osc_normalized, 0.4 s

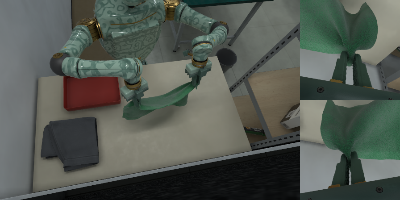R 554 -146 350, 34 0 -94, -23 97 -8, 6. L 558 163 349, 34 1 -94, 0 100 1, 12. Base. Camera 836 -250 1136, -32 19 -93, 38 92 6

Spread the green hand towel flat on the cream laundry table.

[-0.174, -0.005, 0.032, 0.018, -0.006, -0.034, 0.90, -0.166, 0.039, 0.032, -0.008, -0.011, 0.011, 0.85, 0.000, 0.000, 0.000]
